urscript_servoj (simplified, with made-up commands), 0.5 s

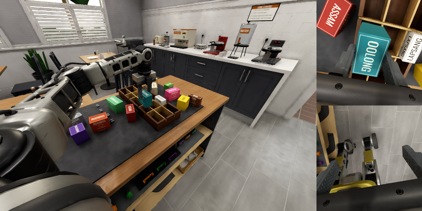R joints 119 55 -88 130 -61 98 -102, 291 -179 266, 0 0 -100, 0 -100 0, 110. L joints 84 57 -74 72 79 -100 88, 513 426 161, 2 7 -100, 96 -27 0, 46. Torso joints 441. Base. Head 35 35. Camera 111 51 470, 66 47 -58, 58 -81 0
right: servoj([2.0724, 0.9535, -1.5429, 2.2751, -1.0623, 1.7064, -1.7796])
right: rq_move(0)
left: servoj([1.4719, 0.9936, -1.2899, 1.2556, 1.3853, -1.7367, 1.5352])
left: rq_move(148)
set_torso([0.441])
set_base([0.000, 0.000, 0.0000])
set_head([0.6181, 0.6192])

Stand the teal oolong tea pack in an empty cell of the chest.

left: servoj([1.4034, 1.0033, -1.2946, 1.2684, 1.3749, -1.6711, 1.5506])
left: rq_move(153)
set_base([0.000, 0.000, -0.0001])
